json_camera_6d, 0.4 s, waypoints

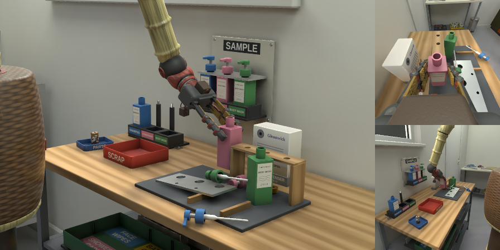R 111 19 1501, 56 69 -45, -73 15 -67, 48. Base. Camera 517, 1 -97 -23
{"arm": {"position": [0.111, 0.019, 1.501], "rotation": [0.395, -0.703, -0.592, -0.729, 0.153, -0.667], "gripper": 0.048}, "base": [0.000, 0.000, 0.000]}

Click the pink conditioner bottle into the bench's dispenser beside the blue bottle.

{"arm": {"position": [0.051, -0.039, 1.606], "rotation": [0.522, -0.749, -0.408, -0.389, 0.216, -0.895], "gripper": 0.043}, "base": [0.000, 0.000, 0.000]}
